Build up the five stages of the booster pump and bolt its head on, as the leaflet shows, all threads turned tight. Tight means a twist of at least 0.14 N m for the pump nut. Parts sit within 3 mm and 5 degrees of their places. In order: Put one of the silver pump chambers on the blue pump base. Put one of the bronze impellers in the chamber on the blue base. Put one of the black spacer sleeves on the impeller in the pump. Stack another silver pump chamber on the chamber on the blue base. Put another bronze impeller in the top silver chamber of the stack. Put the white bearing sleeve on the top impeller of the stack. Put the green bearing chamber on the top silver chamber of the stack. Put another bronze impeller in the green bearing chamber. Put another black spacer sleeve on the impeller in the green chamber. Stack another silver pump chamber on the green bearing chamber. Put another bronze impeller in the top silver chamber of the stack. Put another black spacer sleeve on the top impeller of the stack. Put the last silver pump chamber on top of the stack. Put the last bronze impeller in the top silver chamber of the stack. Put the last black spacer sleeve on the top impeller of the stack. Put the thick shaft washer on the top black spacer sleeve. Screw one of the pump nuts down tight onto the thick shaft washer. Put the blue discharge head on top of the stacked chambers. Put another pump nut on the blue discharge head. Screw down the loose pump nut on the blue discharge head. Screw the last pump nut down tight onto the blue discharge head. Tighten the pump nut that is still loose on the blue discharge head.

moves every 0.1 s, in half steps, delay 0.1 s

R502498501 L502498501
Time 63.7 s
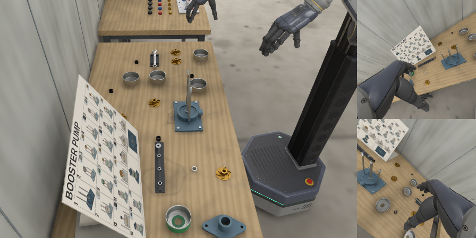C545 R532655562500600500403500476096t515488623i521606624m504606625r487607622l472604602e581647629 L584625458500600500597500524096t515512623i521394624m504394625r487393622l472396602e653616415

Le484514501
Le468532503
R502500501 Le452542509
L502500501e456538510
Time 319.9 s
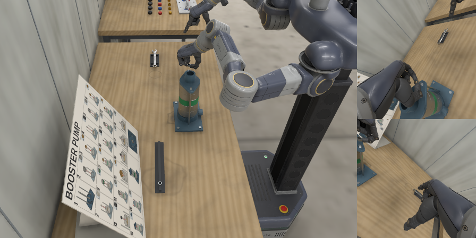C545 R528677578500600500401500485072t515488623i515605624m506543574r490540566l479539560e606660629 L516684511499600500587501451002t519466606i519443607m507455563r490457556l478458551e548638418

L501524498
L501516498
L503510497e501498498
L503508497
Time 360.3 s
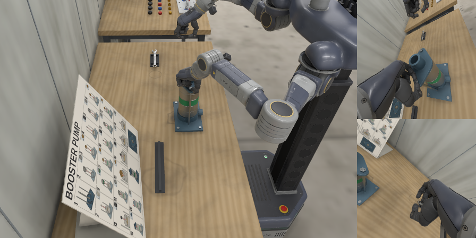C545 R514677557500600500401500485008t517531606i518563608m506543574r490540566l478539559e579652624 L518690482500600500556500417001t518465605i519441607m506456565r490458558l478459552e569641391

Lt501496498i502504498m500499500r499500500l501500500
L500502500t500501500i500499500m500500501r500501501l500500501
Lt499503501i498498500
L502498501i500497500
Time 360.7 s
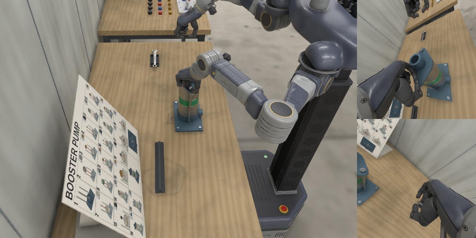C545 R514677557500600500401500485008t517531606i518563608m506543574r490540566l478539559e579652624 L518690482501600501557500418002t519465605i520441607m506455565r490458558l478459552e569641392

L503496499t500502500i499498500
L503494499500498500500
L503494499500488500500i499499500
L503496499500476500500m500501504r500501503l501502503e504468500
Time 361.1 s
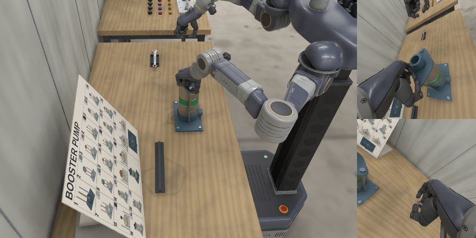C545 R514677557500600500401500485008t517531606i518563608m506543574r490540566l478539559e579652624 L518689482501600500558500419006t519468606i519439607m506456565r490458558l478459553e569641392

L503498499500458500500t499501501i499499501m500500506r500502503l501501503
L505500498500442500500m500500506r500501506e492474512
L505500498500428500500m500500505l500500502e474516519
L503500499500416500500
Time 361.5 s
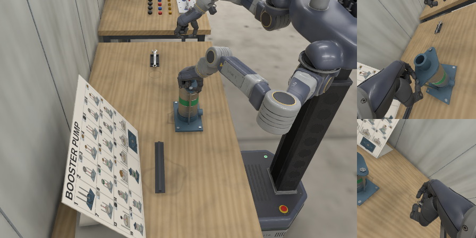C545 R514677557500600500401500485008t517531606i518563608m506543574r490540566l478539559e579652624 L518689482501600500583500444007t518469606i518437608m506456571r490460563l478460556e569634393

L502500501500416500500r500500502l500500502
L504498502500422500500t500499500m500500502r500500502l501501503
L504498500499438502500t500497499i500503499m500500501r500500501l501501502
L504500500497458501500t500498500i500502500r500500501l501501502
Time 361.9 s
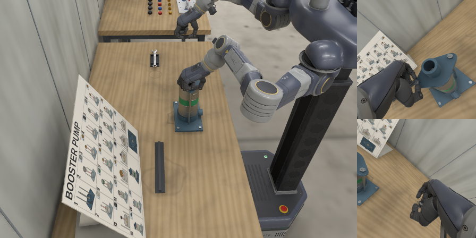C545 R514677557500600500401500485008t517531606i518563608m506543574r490540566l478539559e579652624 L518689482500600501600500501006t518469607i518437608m506457574r490460566l479461559e560633402

L503500499498478499500t500497499i501503499r500500499l501500500
L501502498501492498500t500494498i501505498m500500497r500500497l500499498
L502504496t499500500i500500501m500500501r500499500l500500501
L502504496t500501501i500499501m500500501r500500501l500500501
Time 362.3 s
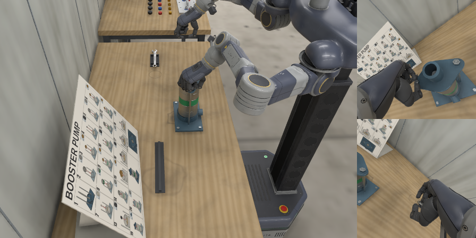C545 R514677557500600500401500485008t517531606i518563608m506543574r490540566l478539559e579652624 L518690482500600501599500515002t518466606i519441607m506457573r490460564l479461558e556632407

L501506498i499498501
L501506498e501496503
hold
Li499498501
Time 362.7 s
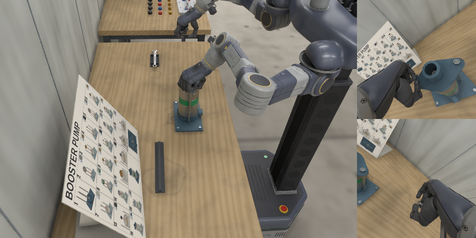C545 R514677557500600500401500485008t517531606i518563608m506543574r490540566l478539559e579652624 L518690482500600501599500515003t517467606i518440607m506457574r490460566l479461560e556631407

hold
Li500504501
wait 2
Lt500496498i500502499
L504506500t501486493i502510494m500500498r500500498l500500498
Lt503478487i504517488m500500497r500500497
L504504500500508500500t504476485i505520486m500500497l501500497
L503504499500520500500m500500497r500500497
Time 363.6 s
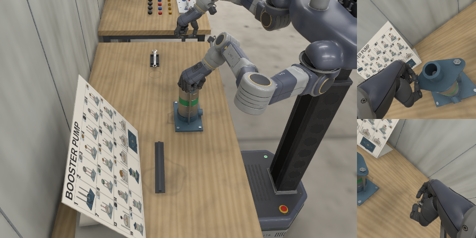C545 R514677557500600500401500485008t517531606i518563608m506543574r490540566l478539559e579652624 L518690482500600501599500516002t517466606i518442607m506457573r490460564l479461558e556631407

L503504499500530500500t503476485m500500497r500500497l501499497
L502504501500536500500i505521485m500500497
L502506501501536498500m500500497r500500497l500500498
L502506501501536498500m500500497l500500498e522508475
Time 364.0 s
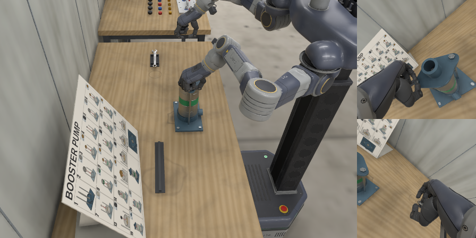C545 R514677557500600500401500485008t517531606i518563608m506543574r490540566l478539559e579652624 L518690481499600500600501496001t519466606i518442608m507457569r490460561l479460555e560633402

L501506503500530500500m500500497r500499497l500500498
hold
L502504501500506500500m500500497l500499498
Lm500499498r499499498
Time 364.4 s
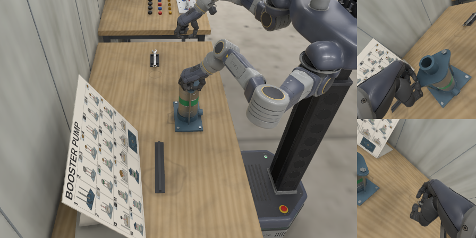C545 R514677557500600500401500485008t517531606i518563608m506543574r490540566l478539559e579652624 L518690481499600501597501478001t520466606i518442608m507457566r490459558l479460553e563634398

hold
L502506501500508500500
L502506501501520498500m500499499r500498499l500499499
L502506501501530498500
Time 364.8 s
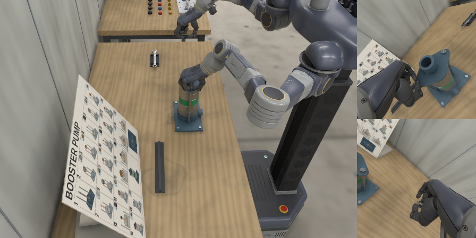C545 R514677557500600500401500485008t517531606i518563608m506543574r490540566l478539559e579652624 L518690481499600501597501475002t520466606i518442608m507456563r490459556l478459551e564634398

L502506501500536500500
L501506503500536500500
L503506503500536500500
L503506503500530500500e509510491
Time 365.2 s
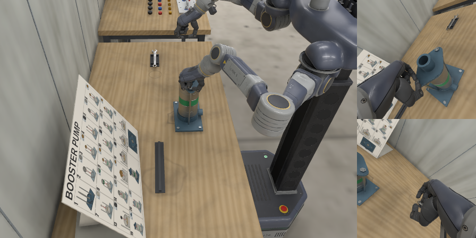C545 R514677557500600500401500485008t517531606i518563608m506543574r490540566l478539559e579652624 L518690481500600501589500454002t521466606i518442608m507455563r490457556l478458551e567638394

hold
hold
L504506502500504500500
Lt498477484
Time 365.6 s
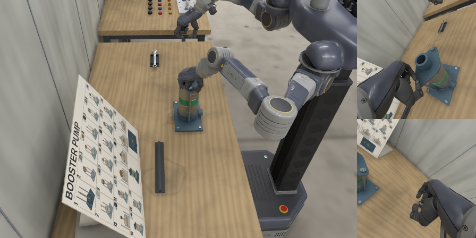C545 R514677557500600500401500485008t517531606i518563608m506543574r490540566l478539559e579652624 L517690481500600501582501443002t521466607i518442608m507455563r490457556l478458551e568639393

hold
L504506502498508499500
L504506502498518499500
L503506503500526500500
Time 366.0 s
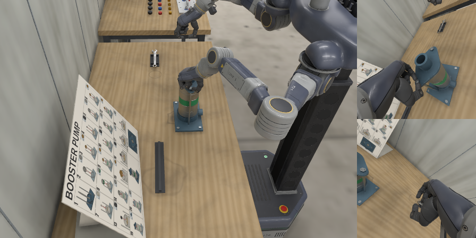C545 R514677557500600500401500485008t517531606i518563608m506543574r490540566l478539559e579652624 L517690481500600500581501442002t521466607i518442608m507455563r490457556l478458551e568639392

L503506503501528498500
L505506504501530498500
L505506504500530500500
L505506504500524500500i505522483
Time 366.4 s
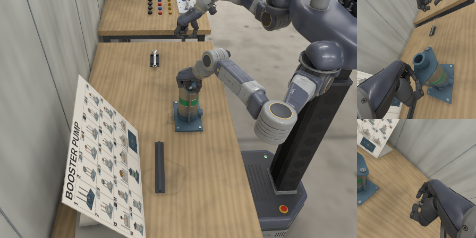C545 R514677557500600500401500485008t517531606i518563608m506543574r490540566l478539559e579652624 L517690481500600501569500428002t522466607i518442608m507455563r490457556l478458551e569643391

L507506503500514500500
hold
hold
hold
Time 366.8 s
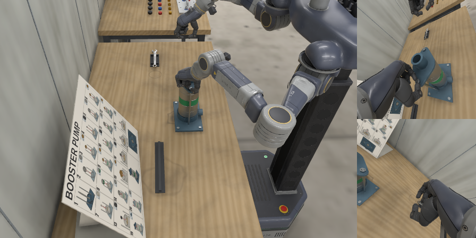C545 R514677557500600500401500485008t517531606i518563608m506543574r490540566l478539559e579652624 L517690481500600501561501421002t518465607i518442608m507455563r490457556l478458551e569645391

Lt499486492i503514492
L507504503t500499499i500502499
L507502503t500502500i500499500
L507500503498502499500t501503500i500497500
L507496503t501504500i500496500
L505494503500500500500
L504496502500486500500i499498500e500484500
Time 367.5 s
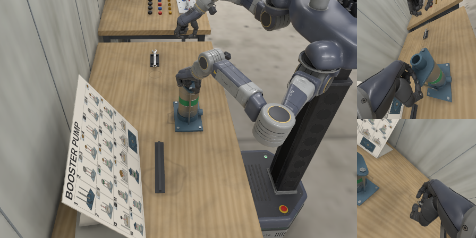C545 R514677557500600500401500485008t517531606i518563608m506543574r490540566l478539559e579652624 L518690482500600500561500421007t519469606i518439608m507455563r490457556l478458551e569645391

L503498499500472500500t499500500m500501505r500502504l500502504
L503498499500466500500m500502507r500501504l500501503
L503498499500466500500m500501508r500502507l501502506e498470504
L503498499500466500500m500500506r500500504l501501503
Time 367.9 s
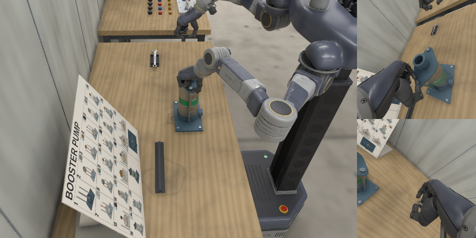C545 R514677557500600500401500485008t517531606i518563608m506543574r490540566l478539559e579652624 L518689482501600500576500435007t518469606i518437608m507457568r490458559l478460554e569640392

L503498499500466500500t499499500m500500505r500501506l501501505
L503500499500466500500t500497499i501503499m500500503r500501503
L503500499500468500500t499498500i500502500r500501503l500500503
L503500499500480500500t500497499i500504499r500500501l500500501
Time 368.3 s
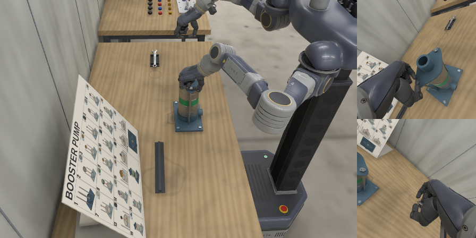C545 R514677557500600500401500485008t517531606i518563608m506543574r490540566l478539559e579652624 L518689482501600500590500456005t518468606i518438608m507457574r490460565l479461559e567635394

L503502499t500500501i500500501
L503504499t500498499i500503499
L503506499t500501500i500499500
L503506499t500501500
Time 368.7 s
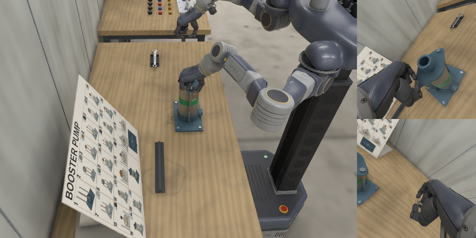C545 R514677557500600500401500485008t517531606i518563608m506543574r490540566l478539559e579652624 L518690482500600501592500462003t518466606i518440608m507457574r490460566l479461559e566634395

Lt500501501
L502504501
Lt500497501i500502502
Lt500500501i500503501
Li500504501
Lt500500499i499500500
Lt501490495i501507496m500500499r500500499l500500499
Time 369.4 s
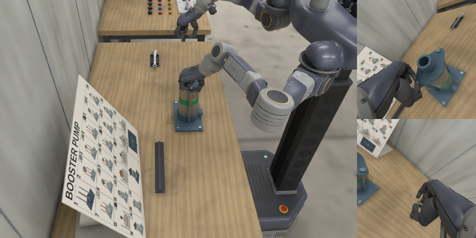C545 R514677557500600500401500485008t517531606i518563608m506543574r490540566l478539559e579652624 L518690482500600501592500462003t517467607i518442608m507457574r490460566l479461559e566635395

Lt502481489i503514490m500500497r500500497l501500497
L503504499500502500500t504476485i505520487
L503504499500514500500m500500497r500500497e507500494
L503504499500528500500m500500497r500500497l501500498
L503504499498534499500t503476485i505520486m500500497l500500498
